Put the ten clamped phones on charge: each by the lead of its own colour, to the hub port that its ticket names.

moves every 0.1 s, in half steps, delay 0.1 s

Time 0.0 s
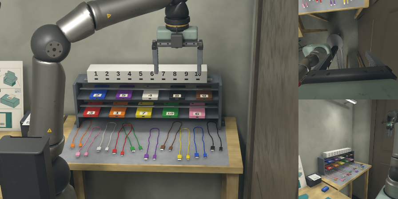C524 R521624579500600500600500490110e439591549

hold
R500494500
R500482500e500482500
R500466500e500464500
R500454500e500456500
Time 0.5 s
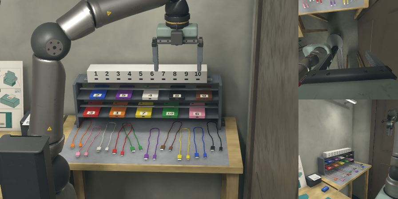C524 R521621579500600500600500490110e439589549

R500448500e504458499
R500454500e503460500
R500460500e500460500
R500466500e497460500
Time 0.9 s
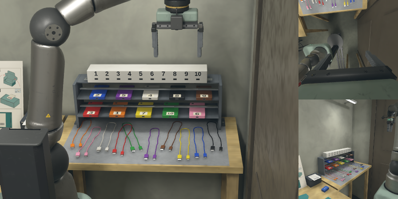C524 R521610579500600500600500490110e440580549

R501476499e496462501
hold
R499500501
hold
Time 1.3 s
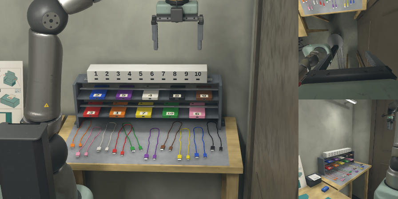C524 R521607579500600500600500490110e439573549

hold
hold
R499512511500510500460
R499530525500524500460
R499556547501542499460
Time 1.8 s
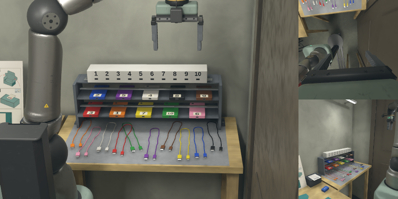C524 R521607580500600500599500487101e439573549

R499576562504558499460
R499586574504568499460
R499590576503572497487
R499592576503574497500
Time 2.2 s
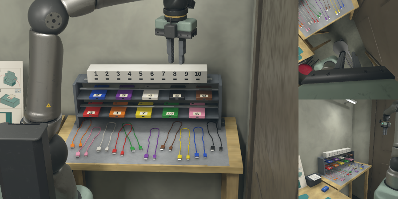C524 R520623592501600502586500449021e440573550

R499594576503574497500
R500594578503572497500
R497592578503572497500e559514512
R497592578502574496500
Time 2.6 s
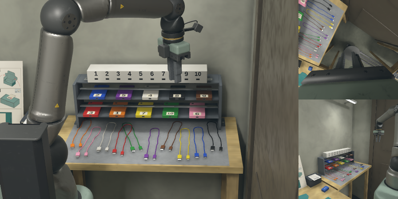C524 R520644609504600502546500411020e448574552

R499592576502574496500
R499592579502574496500
R499592576500574497500
R499594576500574497500
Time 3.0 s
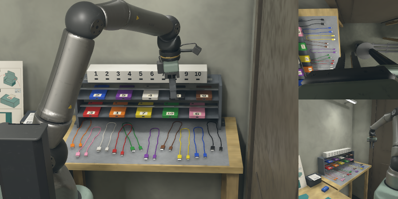C524 R520665627507600499491500400020e462580559

R499594576500574497500
R499592576499574496500
R500592578499574496500e541556584
R499592579499574496500e536564586
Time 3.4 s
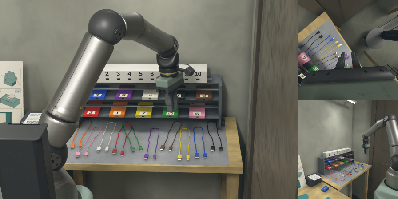C524 R519686644507600494439499421020e474589576

R500592575497574497500
R499592576499574499500
R499594576499572499500
R500592575499572499500
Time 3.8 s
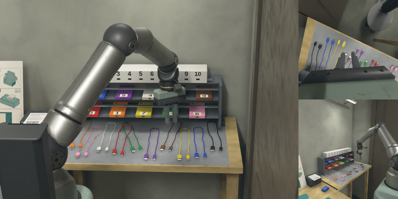C524 R519707661504599489406499465020e480606597

R500590572499568499500
R500580557499554499500e510588556
R501566540500538500500
R502544520500520500500
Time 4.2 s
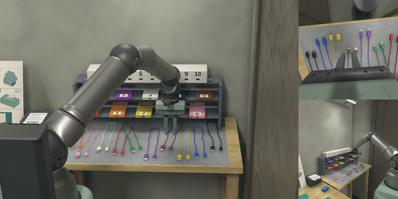C524 R518726676498599486401500514020e482626613

R501526507501508499500
R500510500501502499500e494502505
hold
hold
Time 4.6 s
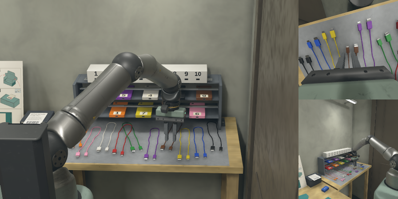C524 R519733679497599486403500523020e482633617

hold
hold
hold
R500512497e494502505
R500524494500502500500e491506511
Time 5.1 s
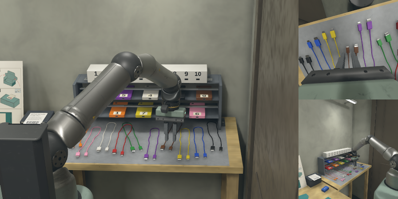C524 R518733679497599486403500523020e482632617

R500530494e494510508
R502528496
R500524497
R500518500
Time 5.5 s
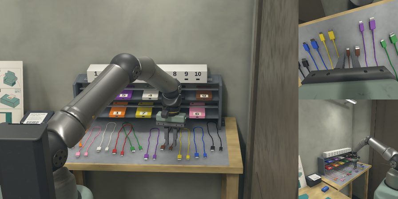C524 R519739678497599486403500524020e481635619

R500510500
R500502500500500500480
R500500500
hold
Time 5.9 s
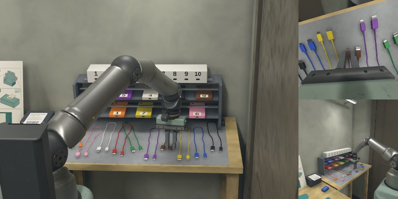C524 R519741678497599486403500524011e481636619

hold
R500498500
R500490494
R499480487
R497476473500498500500
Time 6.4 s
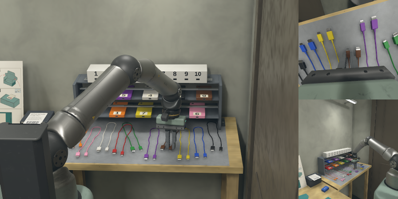C524 R519741677497599486403500524011e481635619

R497478457500496500500e487452485
R497488449500494500500
R496502450500494500500
R498516462499496501500
